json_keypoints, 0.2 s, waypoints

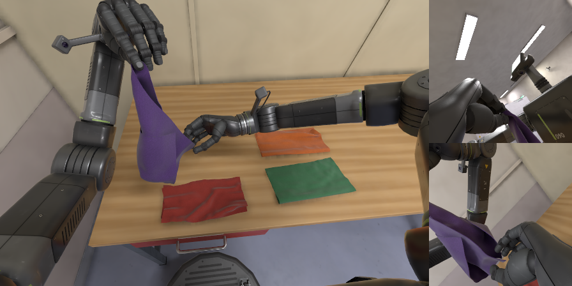R 380 18 1028, -70 70 -16, 71 71 0, 23, tips 15 29 124, 21 66 125, 4 68 125, -12 67 121, -28 69 109. L 360 75 1253, -80 -46 -38, 32 20 -93, 0, tips 15 -42 125, 20 -54 127, 5 -44 123, -12 -47 122, -28 -49 109. Base. Head -6 49. Camera 87 -9 1389, 63 -7 -77, -10 -99 0
{"right": {"points": [463.7, -65.9, 1047.1, 364.7, 2.6, 1027.9, 395.0, 33.0, 1028.1], "thumb": [15.3, 29.0, 123.7], "index": [20.8, 66.1, 125.2], "middle": [3.7, 67.7, 124.8], "ring": [-12.2, 66.6, 121.4], "little": [-27.9, 68.8, 109.1]}, "left": {"points": [456.6, 130.4, 1297.8, 363.6, 76.6, 1243.4, 357.2, 72.7, 1261.9], "thumb": [14.6, -42.1, 125.3], "index": [19.9, -53.7, 126.5], "middle": [4.7, -44.4, 123.1], "ring": [-12.2, -47.3, 121.7], "little": [-27.8, -48.6, 108.7]}, "base": [0.0, 0.0, 0.000], "head": [-0.100, 0.849]}

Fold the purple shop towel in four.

{"right": {"points": [462.9, -64.6, 1047.9, 365.3, 5.3, 1028.8, 392.7, 32.7, 1029.0], "thumb": [15.3, 29.6, 124.3], "index": [20.8, 63.1, 125.7], "middle": [3.7, 65.3, 125.3], "ring": [-12.2, 63.3, 121.4], "little": [-27.9, 65.6, 109.1]}, "left": {"points": [456.7, 130.4, 1297.8, 363.7, 76.6, 1243.4, 357.3, 72.7, 1261.9], "thumb": [17.7, -67.9, 114.3], "index": [19.5, -35.3, 119.9], "middle": [4.3, -42.1, 122.1], "little": [-27.7, -48.6, 108.8]}, "base": [0.1, 0.0, 0.000]}
